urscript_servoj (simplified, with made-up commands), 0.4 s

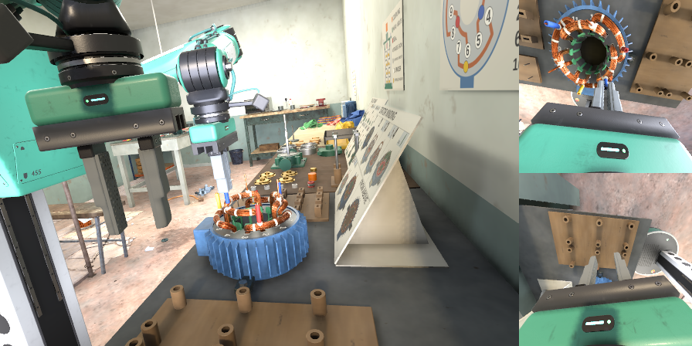R joints 104 60 -101 105 -83 89 -61, 569 -343 1032, 1 0 -100, -96 -26 -1, 32. L joints 103 8 -107 93 102 -76 80, 544 -56 976, 1 3 -100, -1 -100 -3, 7. Torso joints 635. Base. Camera 749 -571 1122, -25 94 -23, 97 22 -13
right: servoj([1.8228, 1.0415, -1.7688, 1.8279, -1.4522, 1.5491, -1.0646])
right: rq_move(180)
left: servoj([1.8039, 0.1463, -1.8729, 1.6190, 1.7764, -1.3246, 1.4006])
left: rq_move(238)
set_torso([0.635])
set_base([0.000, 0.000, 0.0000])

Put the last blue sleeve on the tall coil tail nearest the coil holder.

right: servoj([1.8235, 1.0413, -1.7685, 1.8277, -1.4516, 1.5501, -1.0646])
left: servoj([1.8045, 0.1445, -1.8931, 1.6213, 1.7753, -1.3026, 1.4012])
left: rq_move(254)
set_base([0.000, 0.000, -0.0001])
